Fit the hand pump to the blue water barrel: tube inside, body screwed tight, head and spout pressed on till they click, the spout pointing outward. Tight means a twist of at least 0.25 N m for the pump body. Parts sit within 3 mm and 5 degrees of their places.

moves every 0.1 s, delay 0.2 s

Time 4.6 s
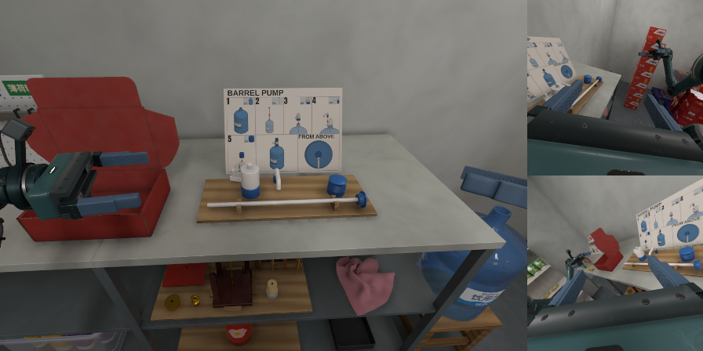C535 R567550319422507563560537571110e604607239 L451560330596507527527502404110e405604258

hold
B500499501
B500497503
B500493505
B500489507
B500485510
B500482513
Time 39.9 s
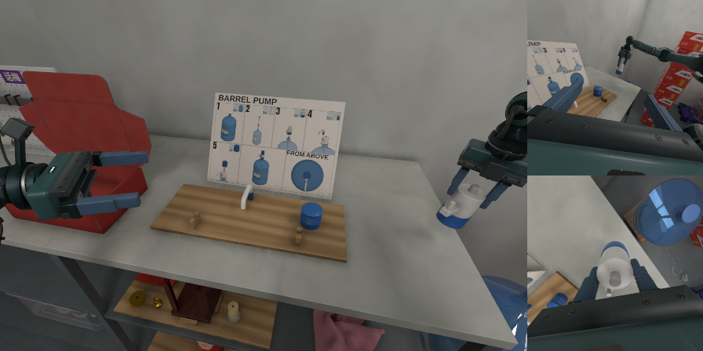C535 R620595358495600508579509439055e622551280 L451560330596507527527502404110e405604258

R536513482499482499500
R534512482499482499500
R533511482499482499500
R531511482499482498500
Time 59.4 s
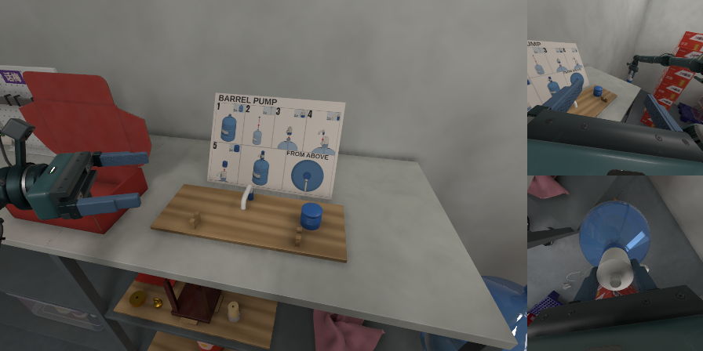C535 R669629332500600502577499563055e626559272 L451560330596507527527502404110e405604258

R500500498498554501500
R500500498498554501500
R499500499498554501500
R499500499498554501500
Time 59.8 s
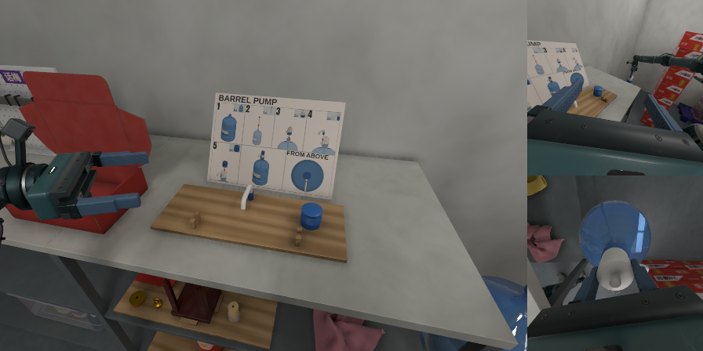C535 R669630332501600501599499489055e626559272 L451560330596507527527502404110e405604258

R499500499499554501500
R499500499499554501500
R499500499499554501500
R499500499499553501500
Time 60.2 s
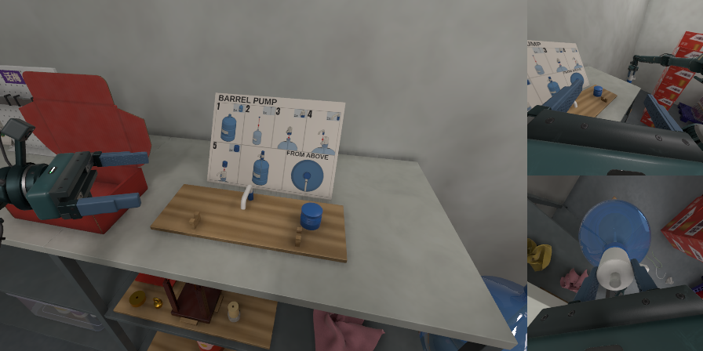C535 R669630332501600500562499422055e625559273 L451560330596507527527502404110e405604258

R499500499499553501500
R499500499499554501500
R499500499499554501500
R499500499499554501500
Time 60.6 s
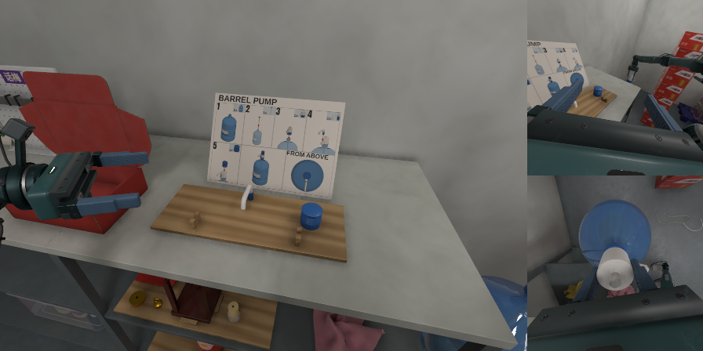C535 R669630332501600500489500401055e625559273 L451560330596507527527502404110e405604258

R499500500499554501500
R499500500499554501500
R499500500499554501500
R499500500499554501500
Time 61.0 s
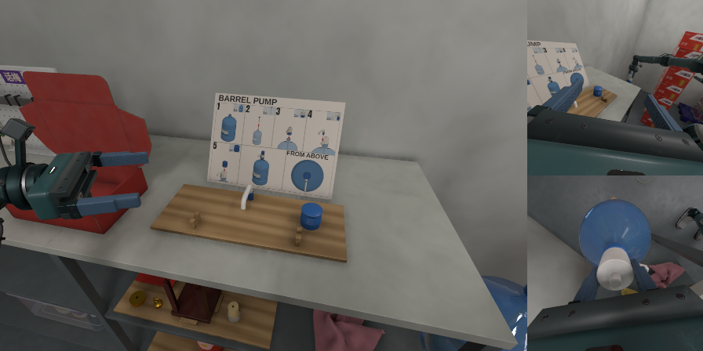C535 R669630332501600500421500439055e625559273 L451560330596507527527502404110e405604258

R499500500499554501500
R499500500499550501500
R499500500499532501500
hold
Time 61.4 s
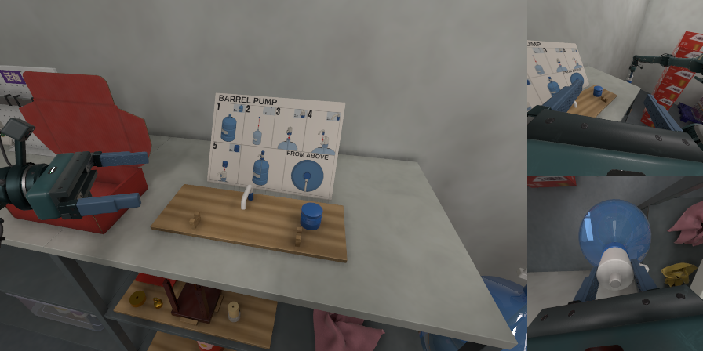C535 R669630332500600500401500513055e625559273 L451560330596507527527502404110e405604258

hold
hold
R500500500499500501511
hold
hold
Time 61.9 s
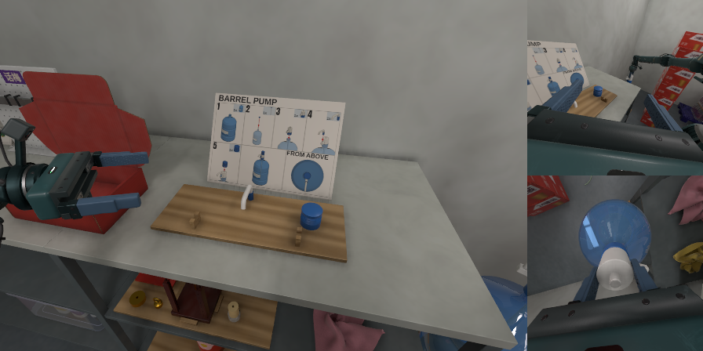C535 R669630331500600500405500531055e625559273 L451560330596507527527502404110e405604258

R499499500500500501500
R499499500500488501500
R500500500500468501500
R500501500501453500500
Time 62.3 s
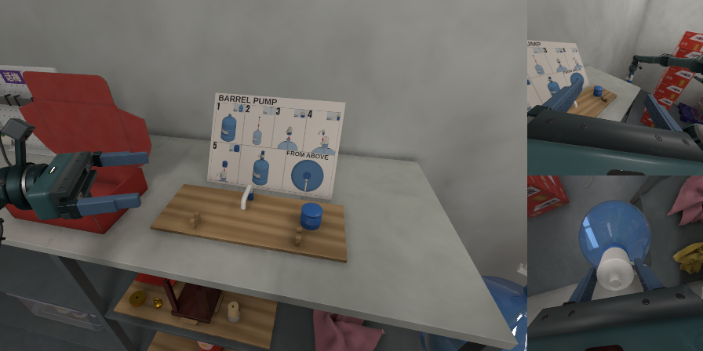C535 R669630331499600500405499531066e624560274 L451560330596507527527502404110e405604258

R500500500501449500500
R500500499500448500500
R500500500500448500500
R500500501501448500500
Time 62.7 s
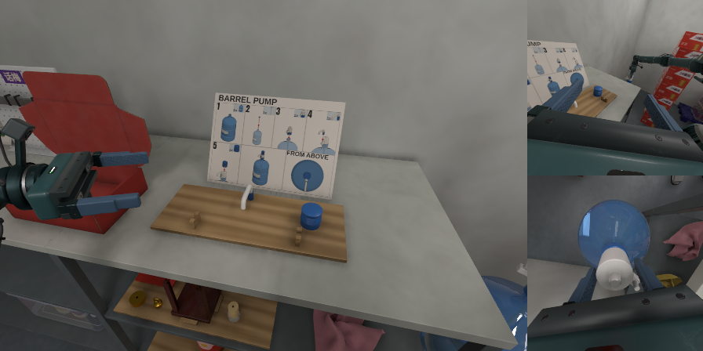C535 R669630331499600499404499473066e624560274 L451560330596507527527502404110e405604258

R500500500501448501500
R500500500500448501500
R500500500500448500500
R500500500501448500500
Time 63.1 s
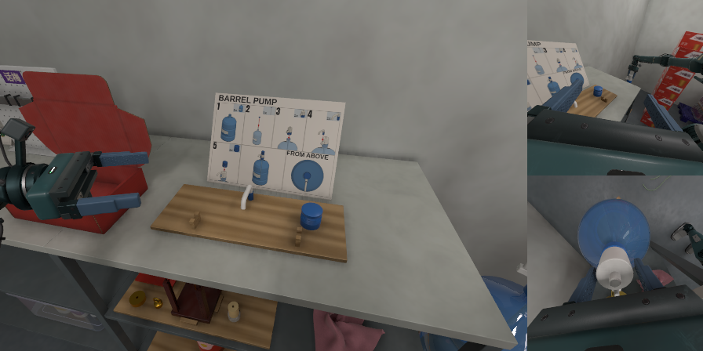C535 R669630331500600499449499414066e624560274 L451560330596507527527502404110e405604258

R501500499501448500500
R501500500501448500500
R500500500500448500500
R500500500500448500500
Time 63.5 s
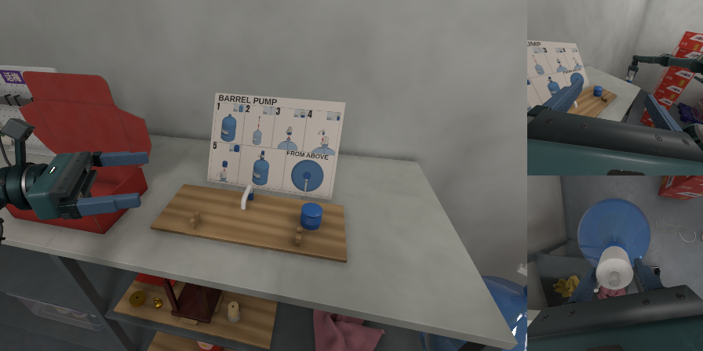C535 R669630331500600499514499401066e625560273 L451560330596507527527502404110e405604258

R500500500501448501500
R500500500501448501500
R500500500501448500500
R500500500501448500500
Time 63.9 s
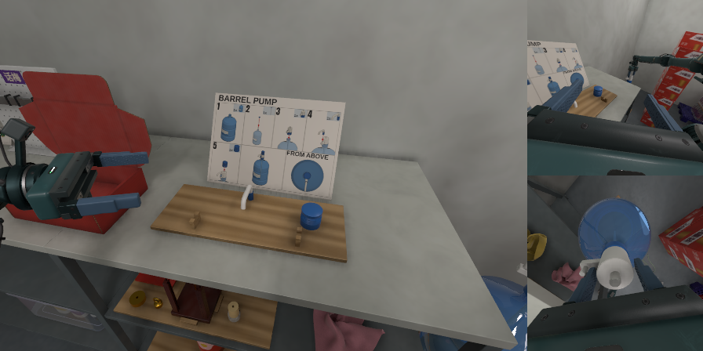C535 R669630331500600500584499446066e625560273 L451560330596507527527502404110e405604258

R500500500500448500500
R500500500500448500500
R500500501500448501500
R500500500501448501500
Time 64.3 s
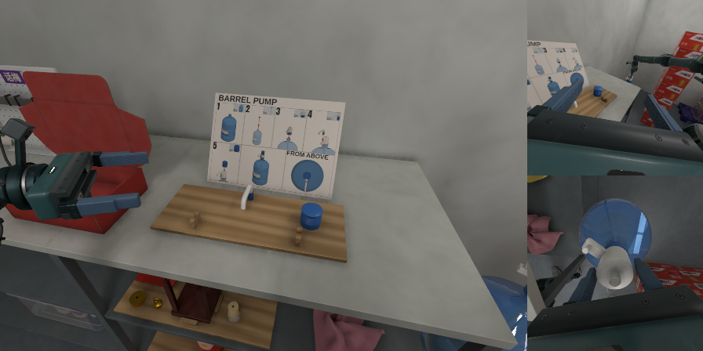C535 R669630331501600500598499519066e625560272 L451560330596507527527502404110e405604258

R499500500501448500500
R500500499501448500500
R500500500500448500500
R500500501500448500500
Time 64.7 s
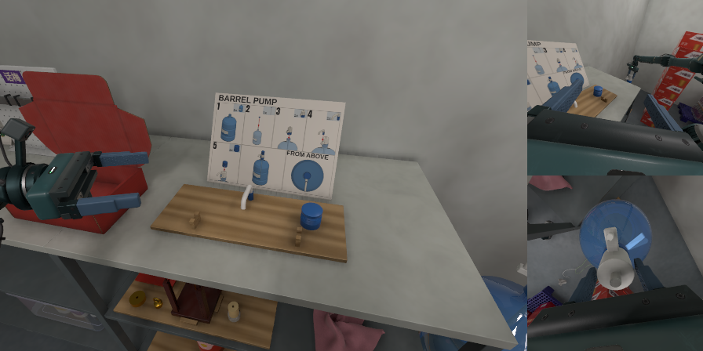C535 R669630331500600501557499582066e625560272 L451560330596507527527502404110e405604258

R500500501500448500500
R500500500500448501500
R500500500500448501500
R500500500501460500500
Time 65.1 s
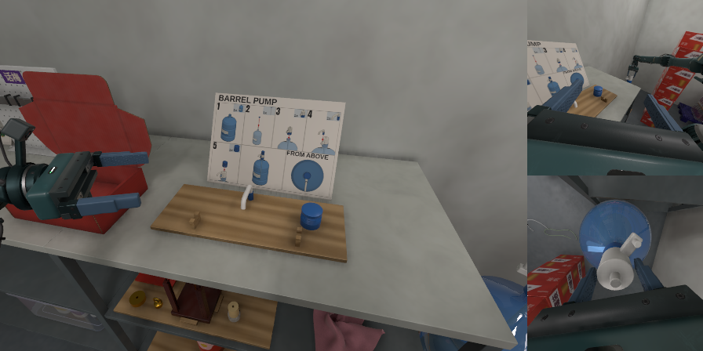C535 R669630332500600500484500599066e625560273 L451560330596507527527502404110e405604258

R500500500501480500500
R501500499500494500500
hold
R500500500500500500460
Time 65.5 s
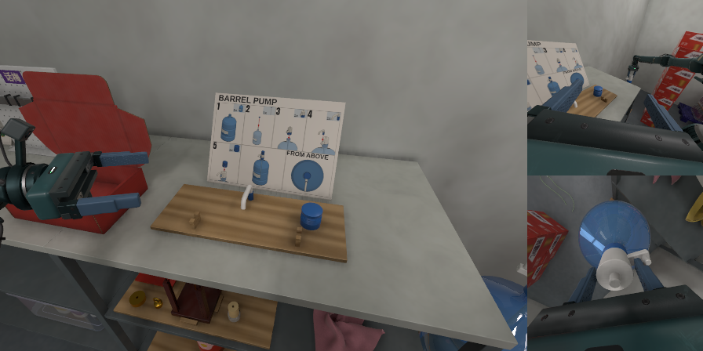C535 R669630331499600500434499575066e625560273 L451560330596507527527502404110e405604258

R500500500500501500460
R500500500500501500460
R500500500500500500490
R500500500500500500490
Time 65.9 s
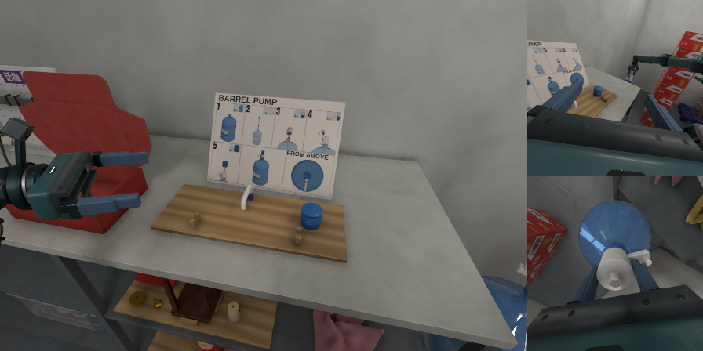C535 R669630332499600500434499575056e624560273 L451560330596507527527502404110e405604258

R500500500500500500490
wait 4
R500500500500521500500
R500500500499542500500e500496500
R500500500499551500500
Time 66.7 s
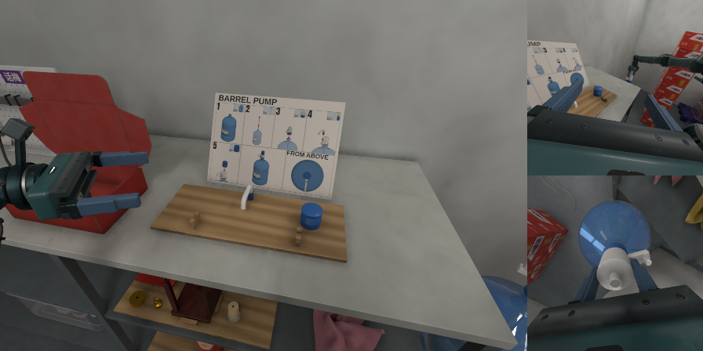C535 R669630331499600500436499577055e624560273 L451560330596507527527502404110e405604258

R500500500499551500500
R500500499499551500500
R500500499498551500500
R500500499498551500500
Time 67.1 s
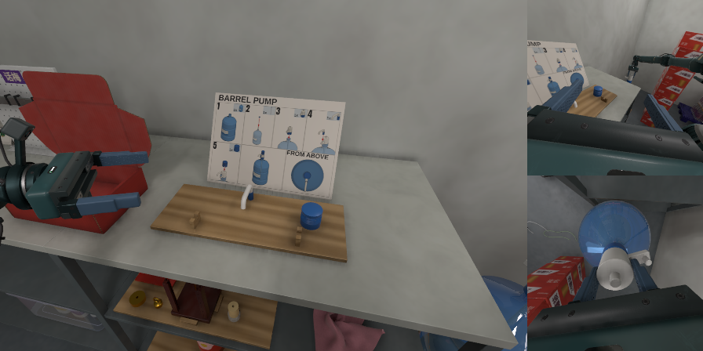C535 R669630332499600502505498600055e625559273 L451560330596507527527502404110e405604258

R500500499498551500500
R500500499498551500500
R500500499498552500500
R500500499498552501500
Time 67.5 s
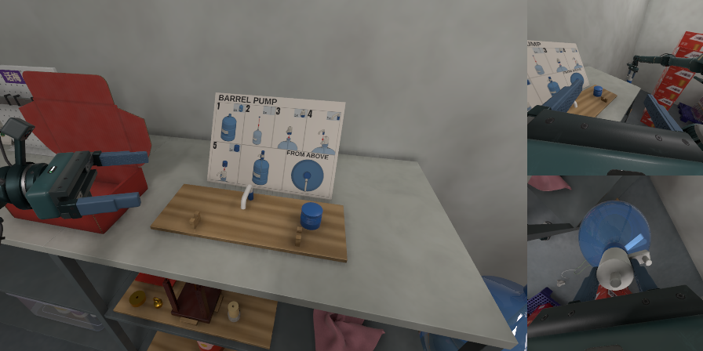C535 R669630332501600502571498570055e626559272 L451560330596507527527502404110e405604258

R500500499498551501500
R500500499498551501500
R499500499499551501500
R499500499499551501500
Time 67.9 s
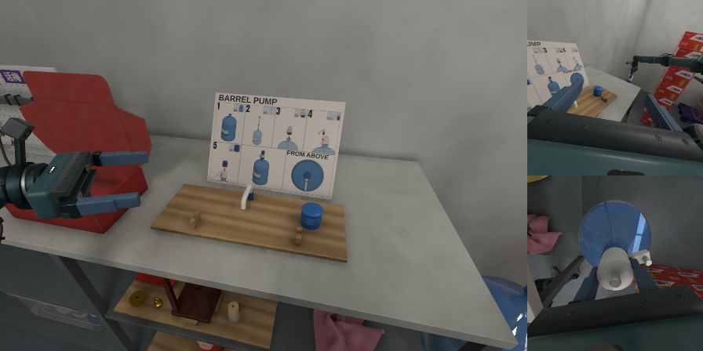C535 R669630332502600501599498511055e625559272 L451560330596507527527502404110e405604258

R499500499499551501500
R499500499499552501500
R499500499499552501500
R499500499499551501500
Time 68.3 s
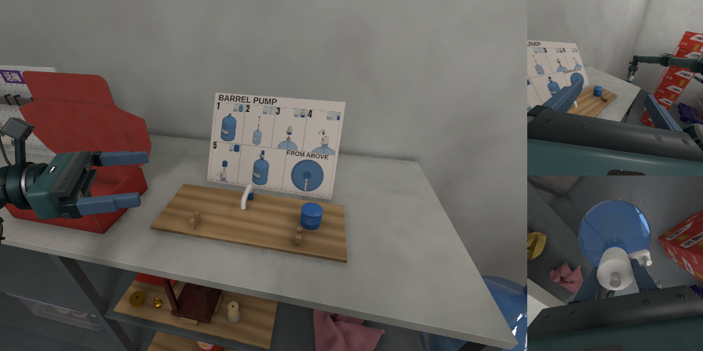C535 R669630332502600500580499440055e625559273 L451560330596507527527502404110e405604258

R499500499499550501500
R499500499499545501500
R499500499499538501500
R499500499499529500500
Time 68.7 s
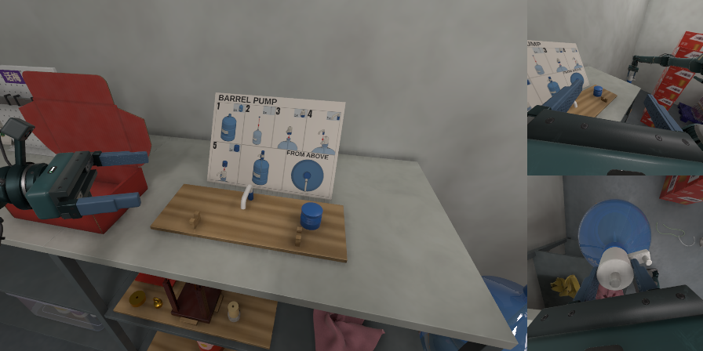C535 R669630332501600500510500400055e624559274 L451560330596507527527502404110e405604258

R499500499499521500500
R499500499499512500500
hold
hold
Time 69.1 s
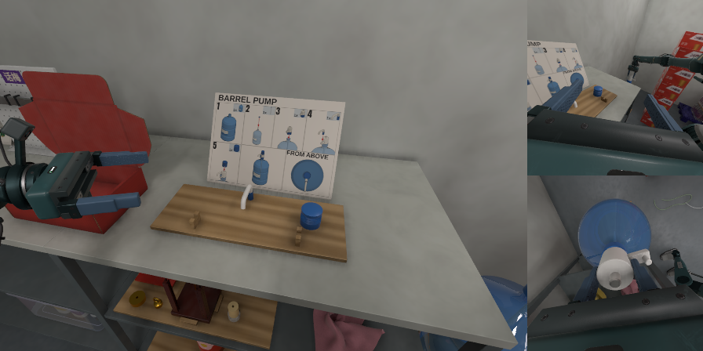C535 R669630332500600500475500403055e624559274 L451560330596507527527502404110e405604258

R500500499499502500513
hold
hold
hold
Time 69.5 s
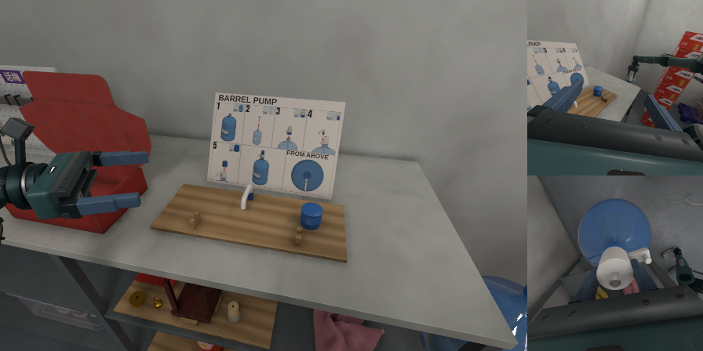C535 R669630332500600500471500404055e625559273 L451560330596507527527502404110e405604258

hold
hold
R500486500
R500471501500500500508
R497464503
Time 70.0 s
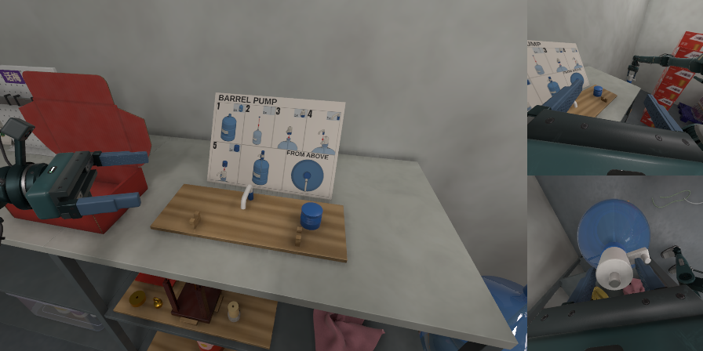C535 R669630331500600499470499405068e624560274 L451560330596507527527502404110e405604258

R491468509500499499500
R480483521499498497500
R469497531498498496500
R461504535498497496500
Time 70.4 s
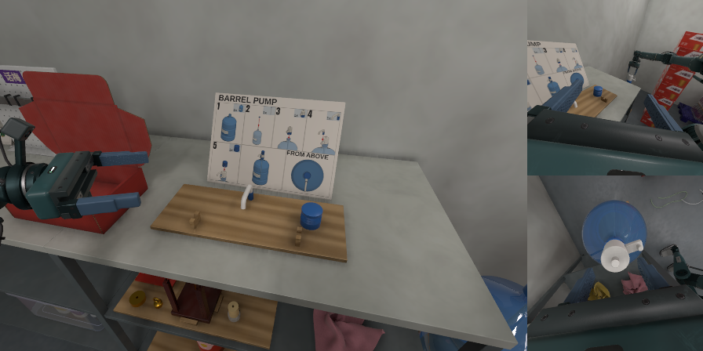C535 R667618333500600499470499405076e627554271 L451560330596507527527502404110e405604258

R460504534498497495500
R459503532498497494500
R457503531498496494500e484499523
R456501529499495494500e485499521
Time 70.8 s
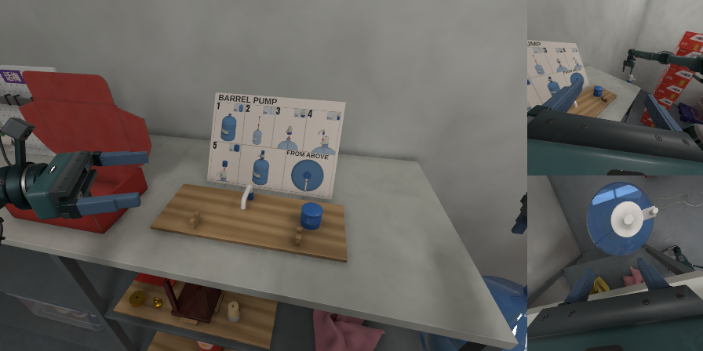C535 R652618346507600496474498403076e622556279 L451560330596507527527502404110e405604258

R455500527499495494500
R453500524499495494500
R452499522499494494500
R452497520500493493500
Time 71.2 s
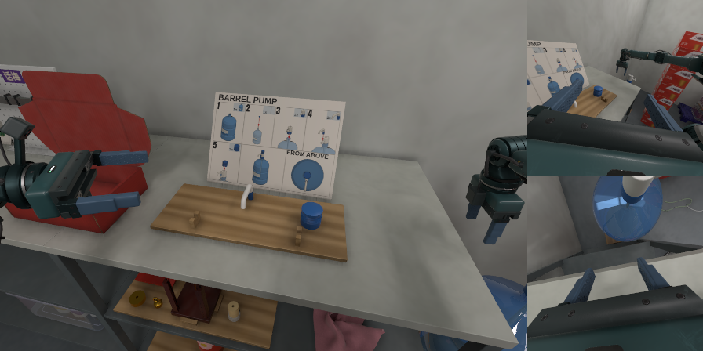C535 R634618359516599495480498402076e615556288 L451559330596507527527502404110e405604258

R451496518500493492500
R450496515501492492500
R449495512501491492500
R450494509501490492500
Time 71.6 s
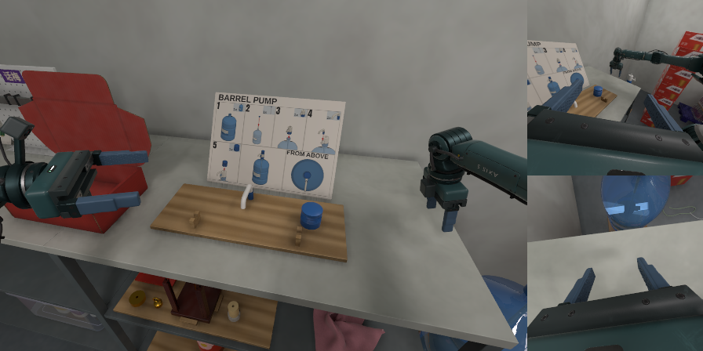C535 R613617368527596496489499401076e607557296 L451559330596507527527502404110e405604258

R449493507502489492500
R449493505503489491500
R449493503503488491500
R449492501503487491500
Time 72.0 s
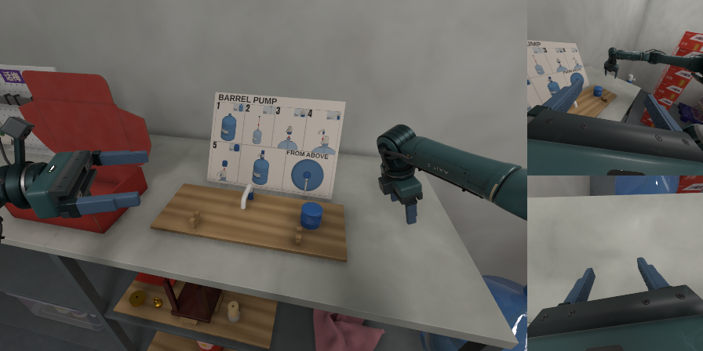C535 R591614372539592503504501400076e598557302 L451559330596507527527502404110e405604258

R449492499503486490500
R451492496504485490500
R454492495505485490500
R457493494505485490500
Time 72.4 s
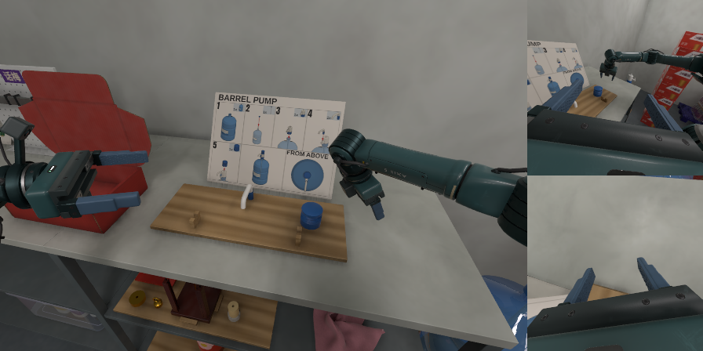C535 R569611373550585515523504403076e589556308 L451559330596507527527502404110e405604258

R459493493504485491500
R461494492504484491500e481492507
R464495491504484491500e481487507
R466496491505485491500e479486507
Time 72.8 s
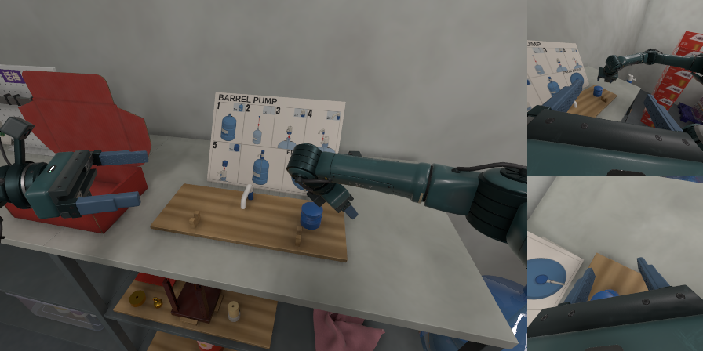C535 R553608371556577531542506410076e580556311 L451559330596507527527502404110e405604258

R468497490505485491500e477483507
R471497491504486491500e479483505
R476497492503488492500e480484504
R484499494502492495500
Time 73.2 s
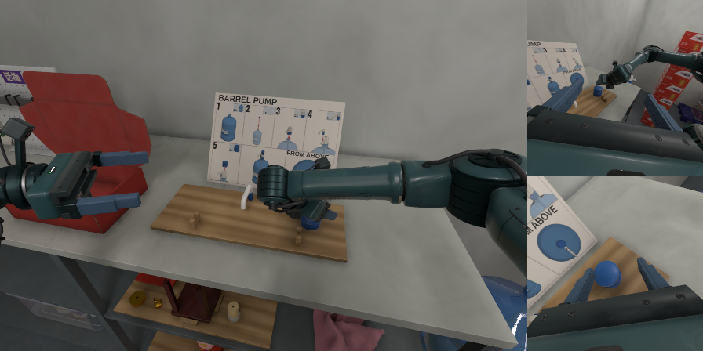C535 R535606367557564551565504424076e571550314 L451560330596507527527502404110e405604258

R491501496501495497500
hold
hold
R500500500
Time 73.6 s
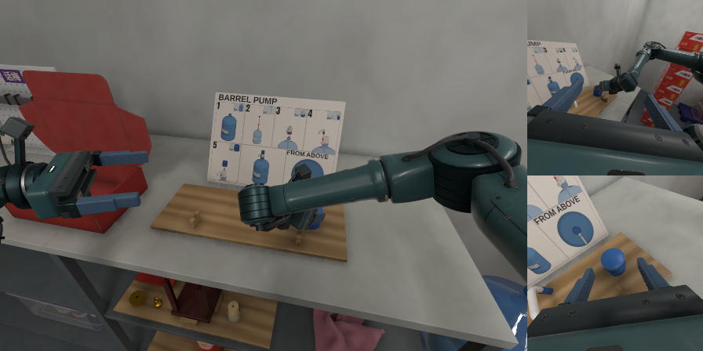C535 R528605364555558560574500433076e565546315 L451559330596507527527502404110e405604258

hold
R501501502
R506508509501500500500
R511515516502500500500
R512517516
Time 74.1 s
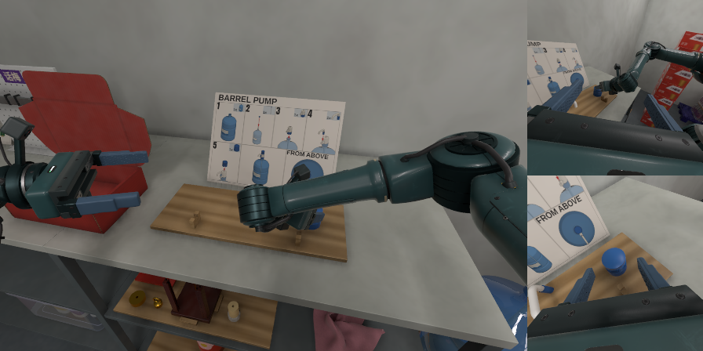C535 R528606365554557561575500434076e565546315 L451559330596507527527502404110e405604258

R510515513
R508515511
R508514510
R508514509
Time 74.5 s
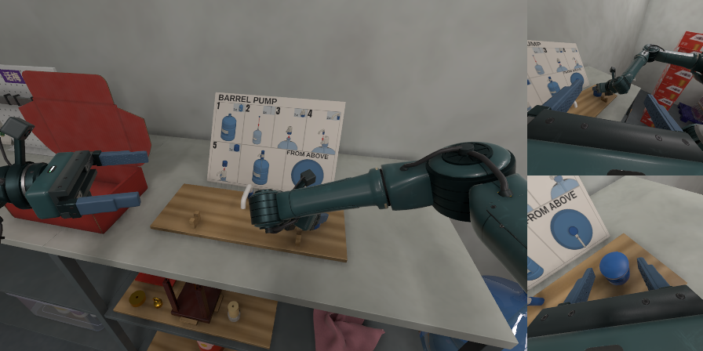C535 R533613371555556562575501434076e566550315 L451559330596507527527502404110e405604258

R508513508
R505508506
hold
hold
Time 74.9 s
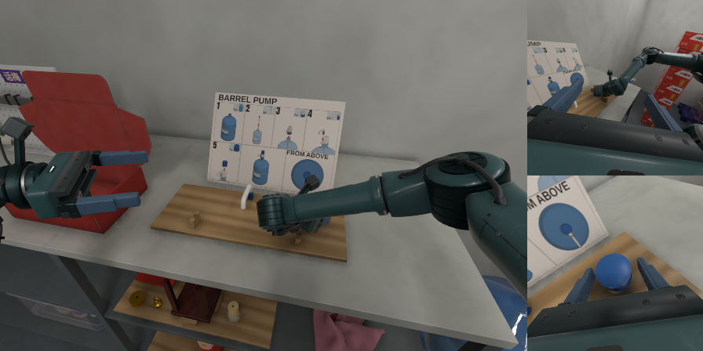C535 R536618375554556562575501434076e566553314 L451559330596507527527502404110e405604258

R499500499500500500460
R499500500500500500460
R500500500500500500460
R500500500500500500460
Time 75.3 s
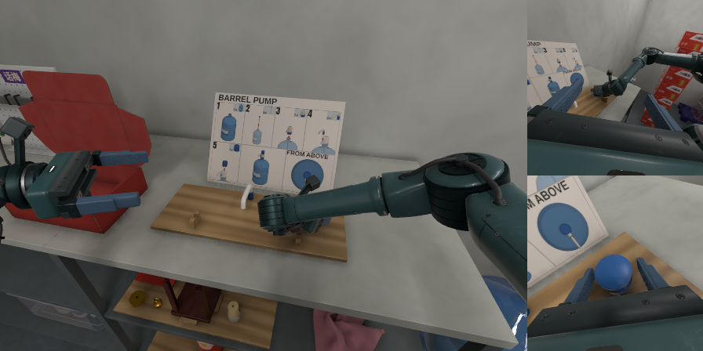C535 R536618375555556562575501434070e567553314 L451559330596507527527502404110e405604258

R500500500500500500460
R500500500500500500490
R500500500500500500490
R500500500500500500490
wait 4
R500486500
R502472500
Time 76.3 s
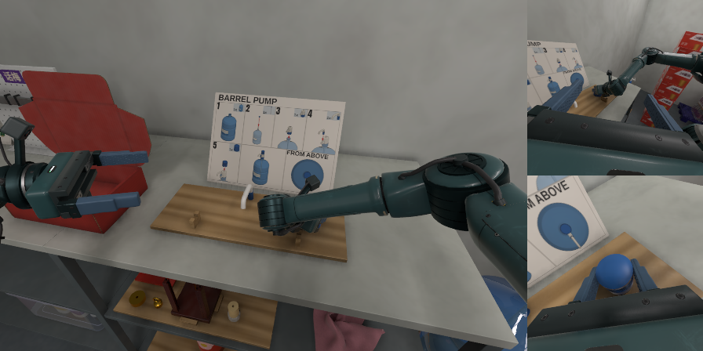C535 R536618375555556562575501434055e566553314 L451559330596507527527502404110e405604258

R509466499500502500500
R519471497499504499500e516481498
R535483493498508498500e522485496
R548495490498511498500e528493493
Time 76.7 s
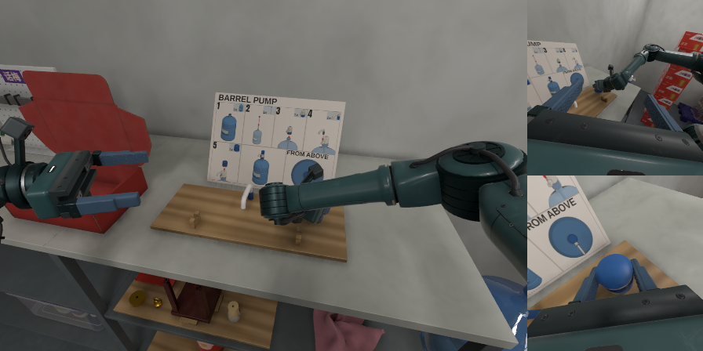C535 R537611375554556562575501434055e570548314 L451559330596507527527502404110e405604258

R555501488498512498500e532499491
R555502488498512498500e533499489
R555502487498512498500e532499488
R554502486499512499500e531498486
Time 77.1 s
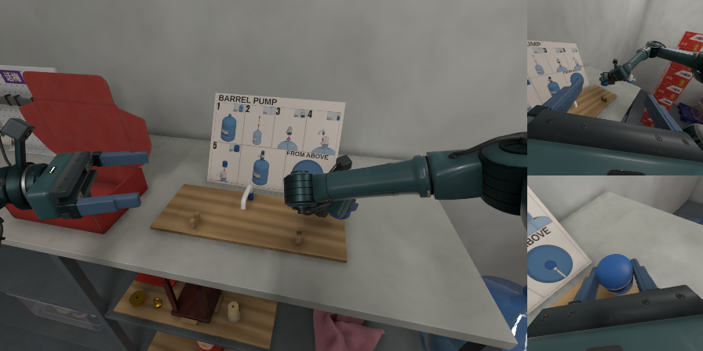C535 R556605371564557552564498423055e581545312 L451560330596507527527502404110e405604258

R554502486499512499500e530498485
R554501486498512499500e528498484 Le500500499
R554501485498511499500e529498481
R553500485499511498500e528499480
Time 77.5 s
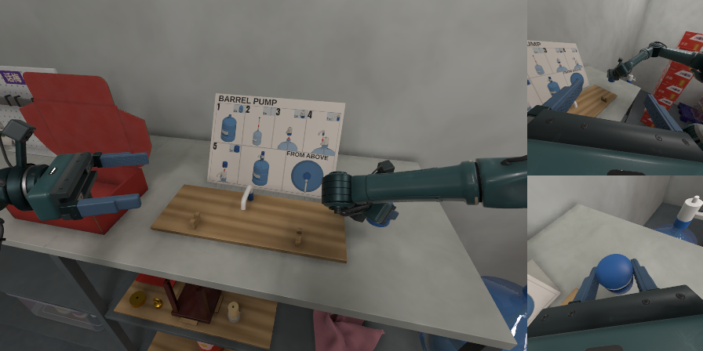C535 R579607365573557539550495413055e595545306 L451560330596507527527502404110e405604257

R553500484500511498500e524498481
R553500484500511499500
R553501484500511500500
R553501484500511500500
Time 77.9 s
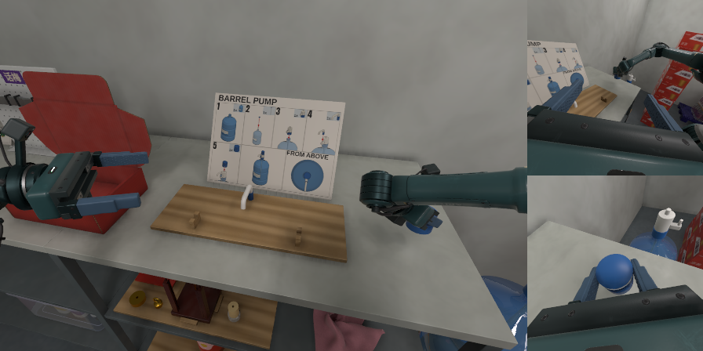C535 R602607359579556525535493407055e606543298 L451560330596507527527502404110e405604258

R552501483500511499500
R552500483500511499500
R552500482501511500500
R552499482502511500500
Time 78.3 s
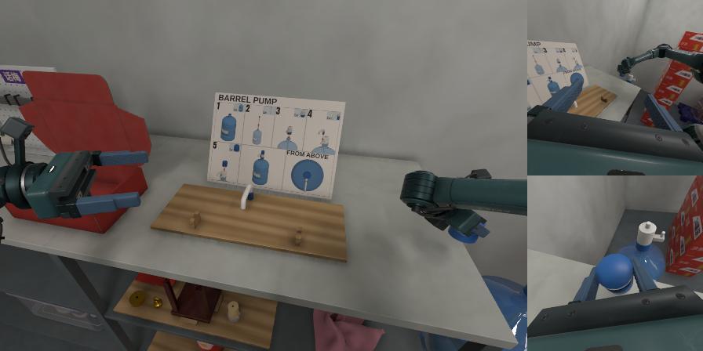C535 R625607351582556512519493402055e616544289 L451559330596507527527502404110e405604258

R551499481502512500500e512500481
R550499481502512500500e511499485
R550499481503512500500e510500486
R548499481503512501500e507501487
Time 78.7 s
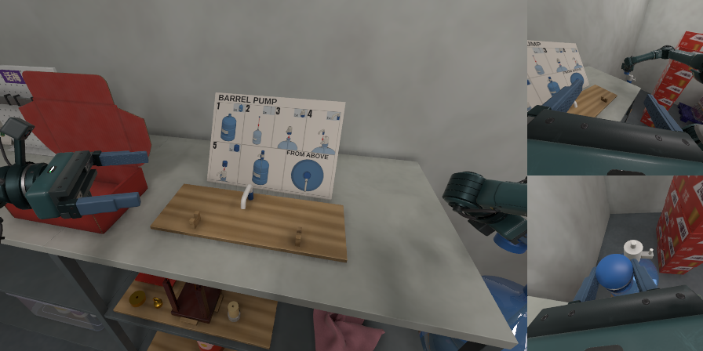C535 R647607343583556499502495400055e622545280 L451560330596507527527502404110e405604258

R540499484503510501500
R530498487502508500500
R518499491501505500500
R509499495501503500500
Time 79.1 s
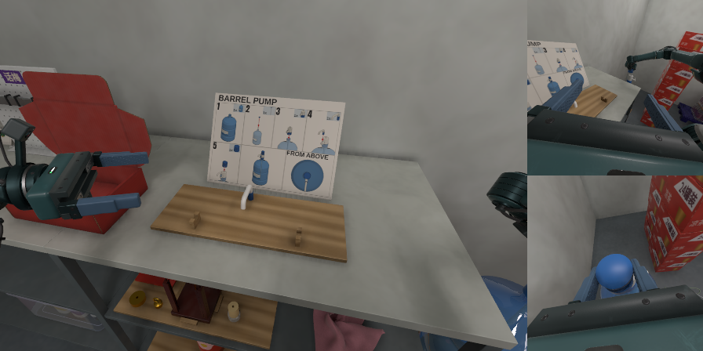C535 R667607335581557487485499401055e625545275 L451560330596507527527502404110e405604258

R504500499
R501500500
hold
hold
